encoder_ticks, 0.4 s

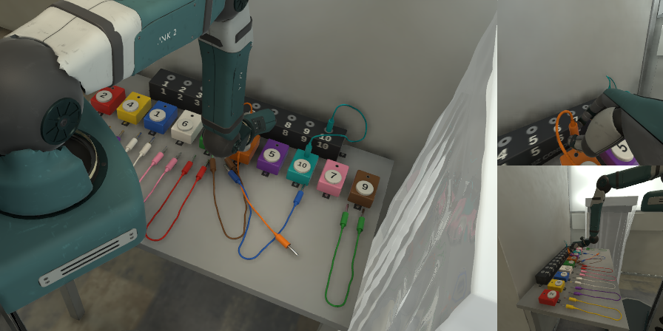R joints -21 88 90 -59 55, 597 248 815, 31 65 -69, 93 -34 10, 4, tips 14 33 124, 16 58 125, 7 45 63. Torso joints 831. Base. Camera -12 -411 1653, 46 48 -75, 79 -60 9
1806,3048,3074,1378,2678,4,14,33,124,16,58,125,7,45,63,831,0,0,2048

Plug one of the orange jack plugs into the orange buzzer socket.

1807,3074,3048,1375,2688,0,15,40,122,17,52,123,7,44,63,831,0,0,2048
